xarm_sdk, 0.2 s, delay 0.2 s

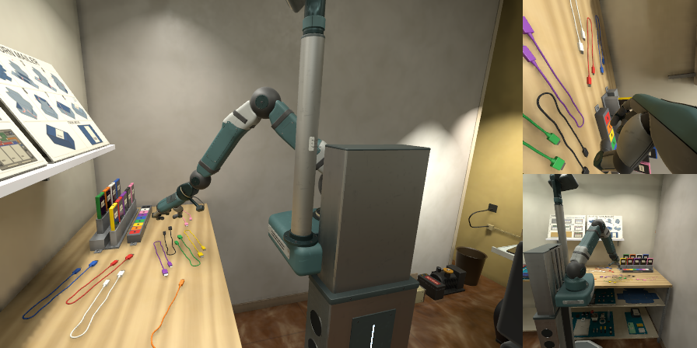R 403 525 110, 57 5 -82, -10 100 0, 16, tips 17 25 106, 17 69 107, 6 44 74. Base. Camera -616 449 501, 94 -28 -20, -28 -96 3
arm.set_servo_cartesian([403.0, 525.1, 110.3, -179.7, 34.9, -174.2])
arm.set_gripper_position(142)
arm.move_thumb(17.0, 25.1, 106.3)
arm.move_index(17.0, 68.9, 107.4)
arm.move_middle(6.2, 43.5, 74.0)
base.move(0.0, 0.0, 0.0)

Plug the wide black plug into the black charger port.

arm.set_servo_cartesian([403.1, 525.0, 110.4, -179.7, 34.9, -174.3])
arm.set_gripper_position(144)
arm.move_thumb(16.9, 25.5, 106.3)
arm.move_index(17.0, 68.8, 107.3)
arm.move_middle(6.3, 43.5, 73.6)
base.move(102.1, 0.5, 0.6)
